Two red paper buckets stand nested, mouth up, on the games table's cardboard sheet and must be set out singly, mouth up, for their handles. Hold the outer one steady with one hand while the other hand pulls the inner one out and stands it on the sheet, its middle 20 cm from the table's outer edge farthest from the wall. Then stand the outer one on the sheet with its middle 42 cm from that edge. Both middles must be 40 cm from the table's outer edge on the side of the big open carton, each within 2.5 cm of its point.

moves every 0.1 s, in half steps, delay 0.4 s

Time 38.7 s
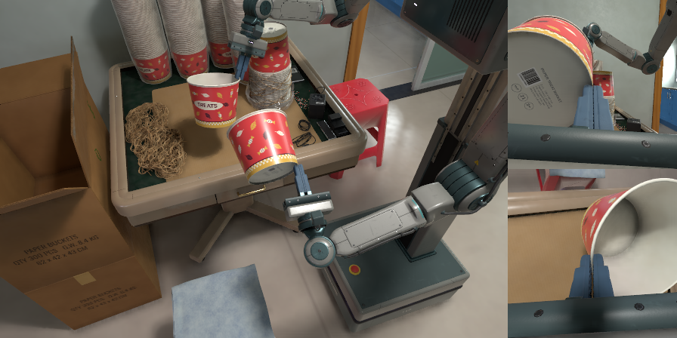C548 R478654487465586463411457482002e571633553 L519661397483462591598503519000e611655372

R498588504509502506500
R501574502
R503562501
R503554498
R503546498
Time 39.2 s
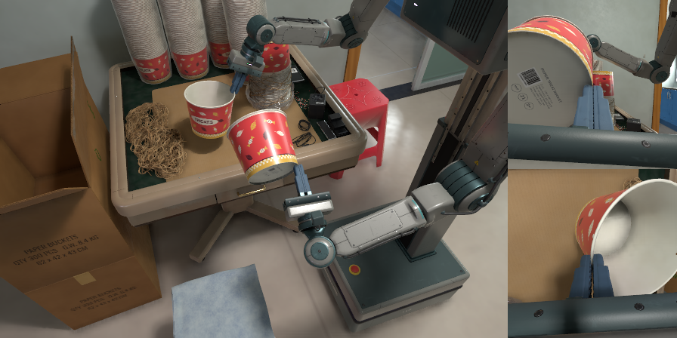C548 R473670491453587484417451476002e578645537 L519661397483462591598503519000e611655372

R503538498
R503526498
R503514501
hold
hold
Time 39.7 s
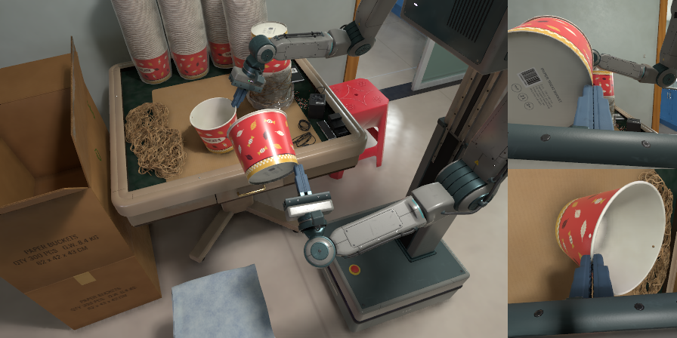C548 R473684491452587485417450475002e583648532 L519661397483462591598503519000e611655372

hold
R502496499500500500528
hold
hold
hold
hold
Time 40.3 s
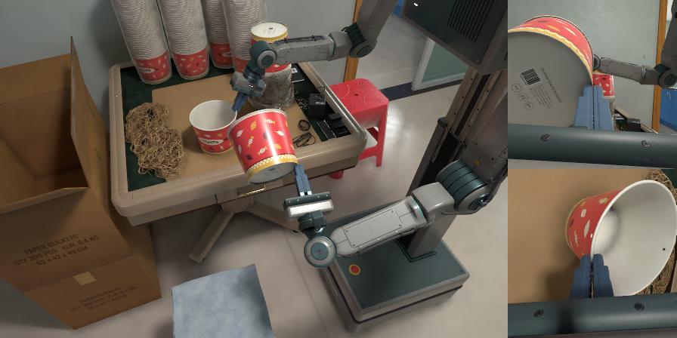C548 R473688491452587485417450475002e584649531 L519661397483462591598503519000e611655372

hold
hold
R502484499
R503466498500500500504
R505436497499500498500
R509412492495498496500
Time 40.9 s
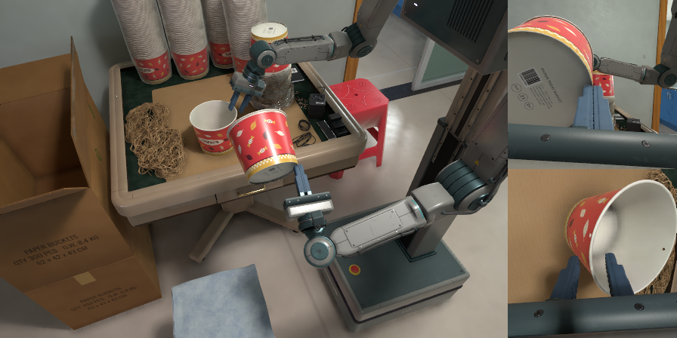C548 R473688491452587485417450475030e584649531 L519661397483462591598503519000e611655372

R519400477488496491500
R529404459476494484500
R539422446468492478500
R547442439464492475500
R549454435461490475500
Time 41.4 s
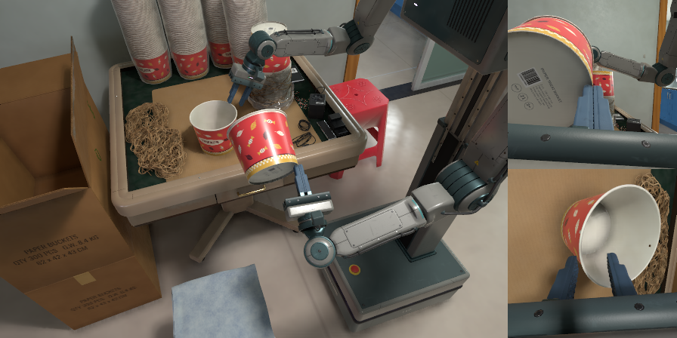C548 R473678490453587484417451475034e582647534 L519661397483462591598503519000e611655372

R549460435460490473500
R549460435460490473500
R549460435460490473500
R549460435460492473500
R549460435460492473500
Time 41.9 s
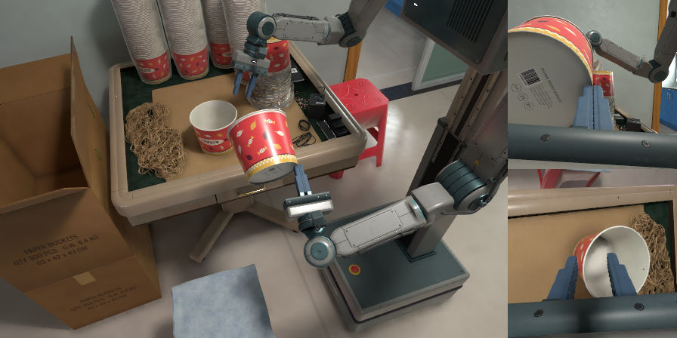C548 R481664479468587462411459481034e576643540 L519661397483462591598503519000e611655372

R550458437460492473500
R550458437460490473500
R549456438460490473500
R549456438458490474500
R548456436458490474500
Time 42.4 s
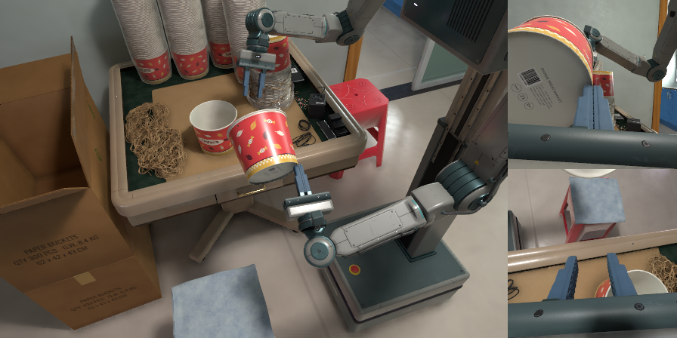C548 R491657466486577438405471485034e574642541 L519661397483462591598503519000e611655372

R550458432461490475500
R554466420462492476500
R557478405465492477500
R554496392472494482500
R550512390481496488497
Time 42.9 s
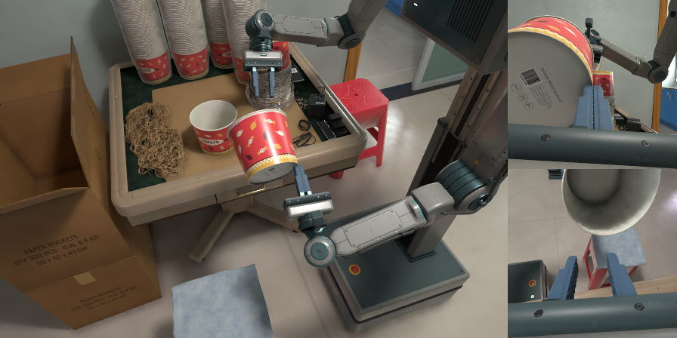C548 R500648453504557418402486485034e575644538 L519661397483462591598503519000e611655372

R540522401491498494497
R532524415496498498496
R524522436
R519516454
R511510472
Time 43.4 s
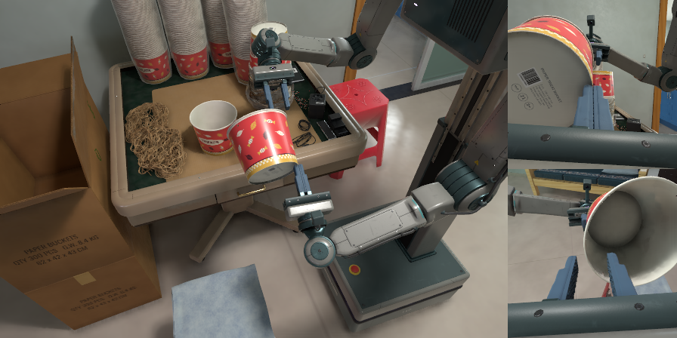C548 R510647434514538409402495483034e581652519 L519661397483462591598503519000e611655372

hold
hold
R502498499500500500470
hold
R503498501
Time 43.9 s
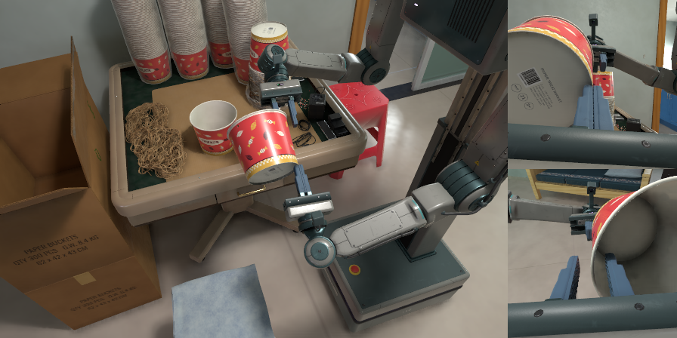C548 R514651422515537408402496482030e588657501 L519661397483462591598503519000e611655372

hold
hold
hold
hold
hold
L503498501500500500524
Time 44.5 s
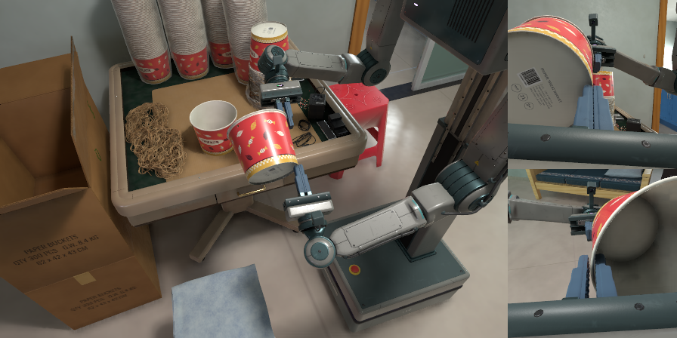C548 R514651422515537408402496482003e588657500 L519661397483462591598503519000e611655372

hold
hold
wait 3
R498494508 L504500491500500500503
R495488522 L505506478
R487480543502504499500 L509514462500500500520
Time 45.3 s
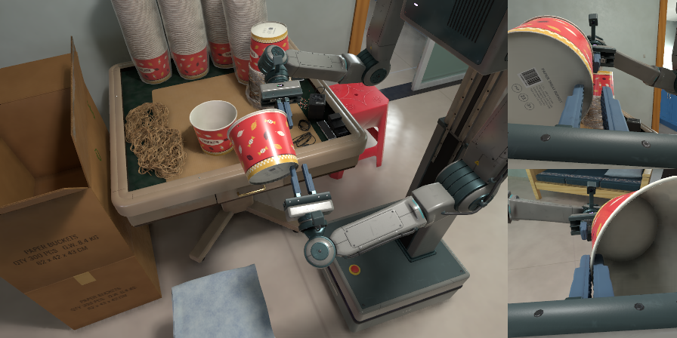C548 R514651422515537409402496482003e588657500 L519661397483462591598503519024e611655372

R477470566506512499500 L511520449
R469468573510520497500 L514522438500500500540
R471472564516530495500 L513524433
R474482546518538496500 L514524438500500500540
R479486534523542495500 L513520445500500500523
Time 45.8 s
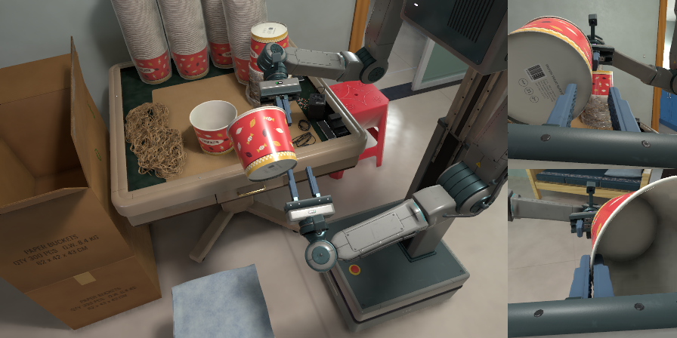C548 R513650425515538409402496482003e587656504 L519662394483462591598503519047e611655369

R480490529523544495500 L510514459
R480490529522544494500 L508506474
R478490530522544494500 L504502491
R479490531522544494500
R479490531523544495500
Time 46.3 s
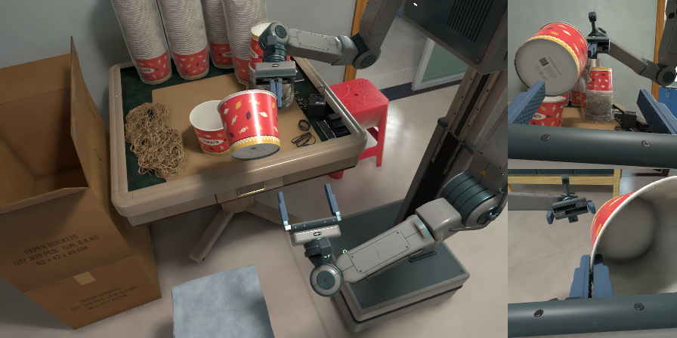C548 R507645437498547412400500503003e585653520 L521668382483462591598503519110e610654360

R482490532525544494500
R482490532525544494500
R482490532524546493500
R480490533522546494500
R481488535523544495500
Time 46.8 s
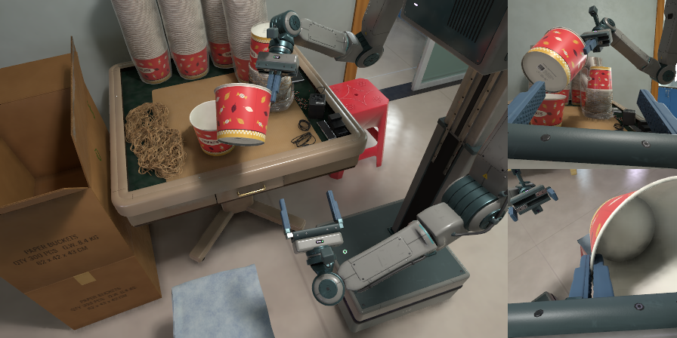C548 R503644443475561425406502533003e588653521 L522669379483462591598503519110e609653358

R481488538525544494500
R482488539524544493500
R476490545523544491500
R465492554523544491500
R453494569523544488500
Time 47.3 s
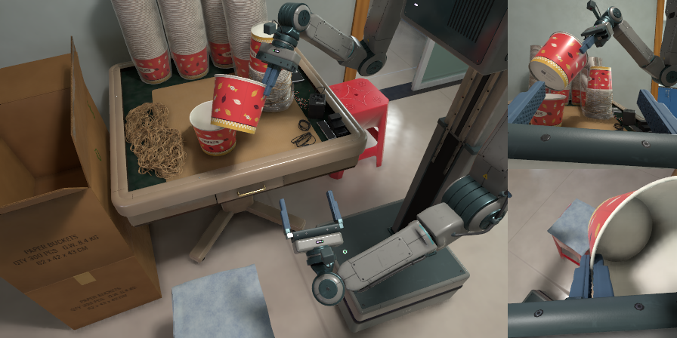C548 R498642450457573447421498561003e588655511 L522669379483462591598503519110e609653358

R437498585521544485500
R424500598517542482500
R413502607515540482500
R409502612512536481500
R407502613510534482500
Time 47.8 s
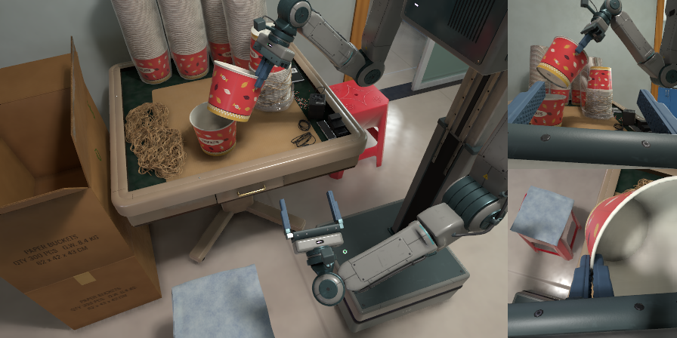C548 R492641459450583475443491582003e582656499 L522669379483462591598503519110e609654358

R407502613510534482500
R406502611510532482500
R408502610510532482500
R408502610510532482500
R409510609510532482500
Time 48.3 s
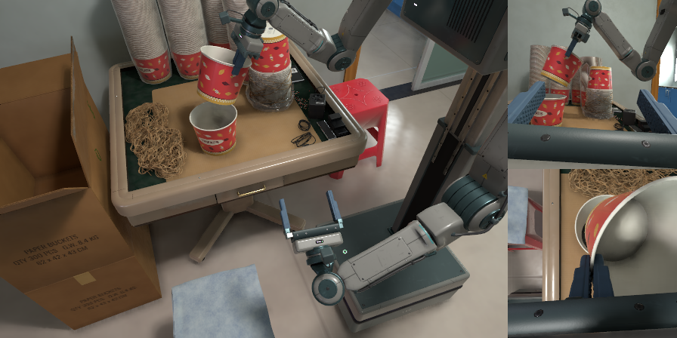C548 R475642480458591496466488593003e561648515 L522669379483462591598503519110e609654358

R412522605509530480500
R420542591506528480500
R433566574505522481500
R450588552503516482500
R467606530501508483500
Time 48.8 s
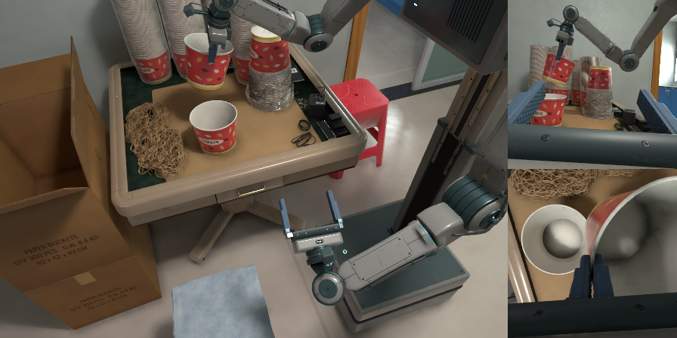C548 R455644503472595511486485598003e544636526 L522669379483462591598503519110e609654358

R479618512501504486500
R487622501497500488500
R492622498497498488500
R492618495495498489500
R495604496497498490500
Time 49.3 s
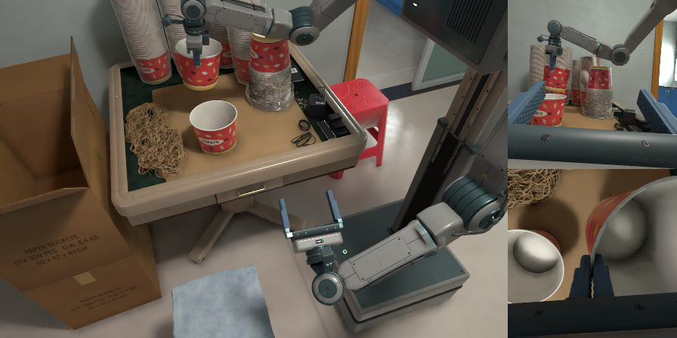C548 R441658518488598517499483599003e534630523 L522669379483462591598503519110e609654358

R497584495499500494500
R500566496500500496500
R501550497
R503534498
hold
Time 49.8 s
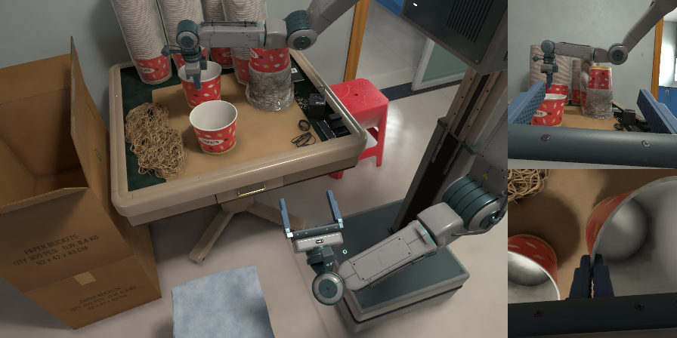C548 R438682518498599514497485599003e531630516 L522669379483462591598503519110e609654358

hold
hold
hold
R502500499
R502504499500500500527
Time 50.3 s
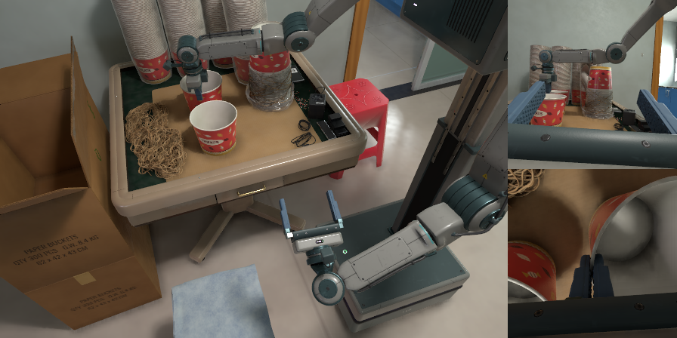C548 R438693518500599514497486599003e529630513 L522669379483462591598503519110e609654358

hold
hold
hold
hold
hold
R503492501
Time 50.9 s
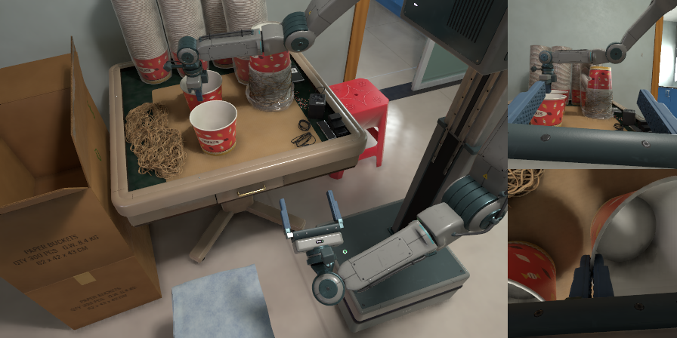C548 R438693518500599515497485599003e529630513 L522669379483462591598503519110e609654358

R504480500
R504466500
R503440498500500500503
R506418499500500500536
R526402496
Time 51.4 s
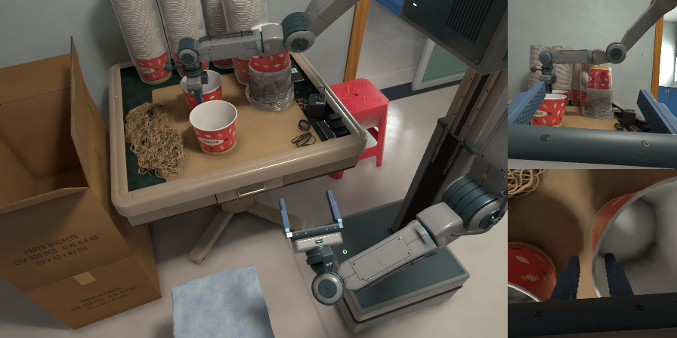C548 R438694518500599514497486599030e529630513 L522669379483462591598503519110e609654358

R551398492500500500540
R568406489500500500540
R574420488500500500540
R564442489
R549460491
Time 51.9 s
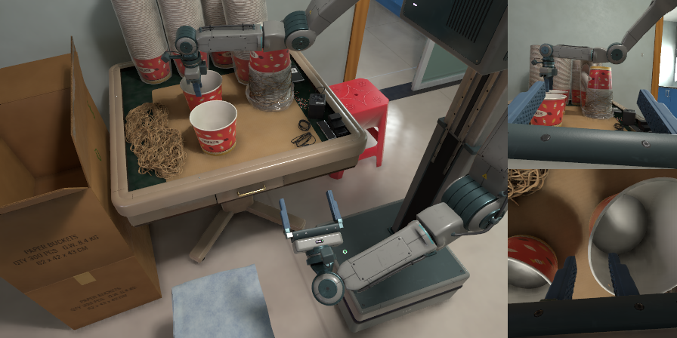C548 R439683518499599514497486599048e530630516 L522669379483462591598503519110e609654358

R529478494
hold
R507494500 L502498499
hold
hold
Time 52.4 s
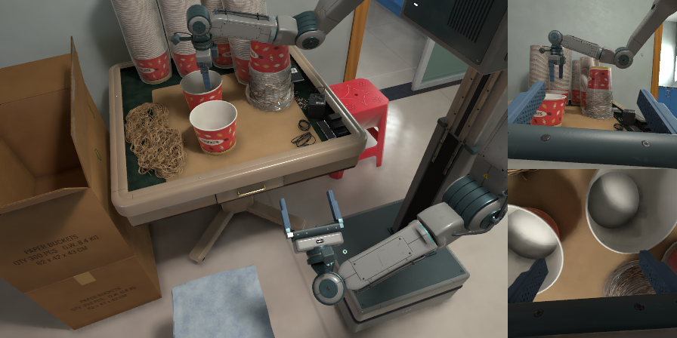C548 R451668516499599515497485599109e539634524 L522669379483462591598503519110e609654358

hold
hold
hold
hold
hold
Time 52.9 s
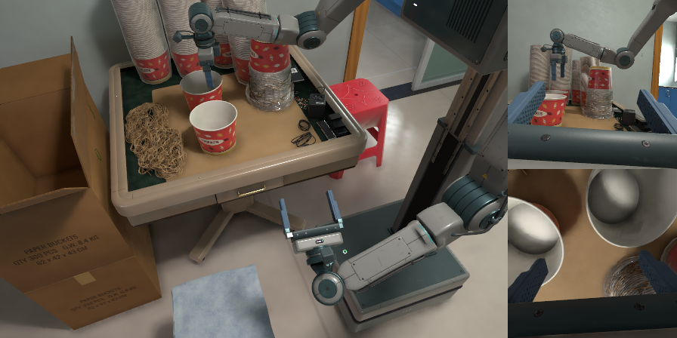C548 R453667516499599514497485599109e540634525 L522669379483462591598503519110e609654358

hold
hold
hold
hold
hold
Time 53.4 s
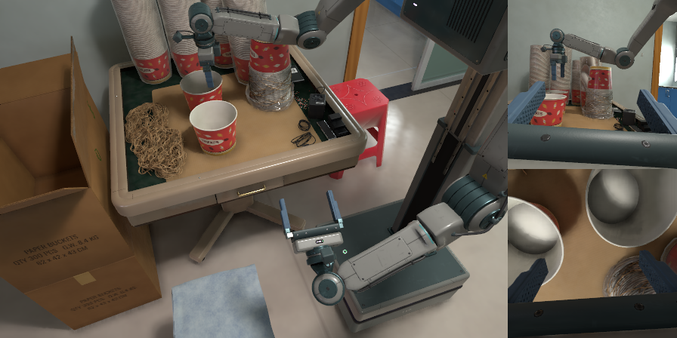C548 R453667516499599514497485599109e540634525 L522669379483462591598503519110e609654358

done
